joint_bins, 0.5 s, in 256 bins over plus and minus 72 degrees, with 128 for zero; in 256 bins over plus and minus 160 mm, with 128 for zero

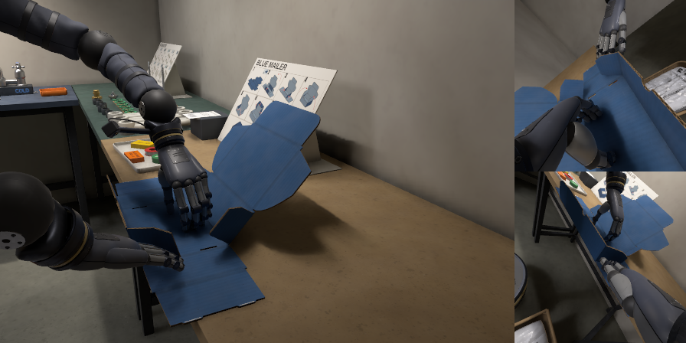R joints -41 30 33 116 72 -63 -52, 282 -402 809, 2 2 -100, 84 55 3, 29, tips 56 104 75, 26 143 97, 4 153 103, -18 145 97, -40 123 85. L joints 66 -1 -102 74 71 -36 -4, 434 -194 817, 0 -1 -100, -12 99 -1, 70, tips 14 -5 124, 20 -90 126, 4 -89 125, -12 -92 122, -27 -92 108. Torso joints 744. Base. Camera 249 -892 1170, 43 84 -34, 89 -45 1

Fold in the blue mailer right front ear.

151 150 109 110 142 115 108 79 128 128 128 128 128 127 128 128 129 128 128 128 128 128 128 128 128 128 128 128 128 128 188 128 128 128 128 128 128 128 128 128 128 128 128 128 128 128 128 128 128 128
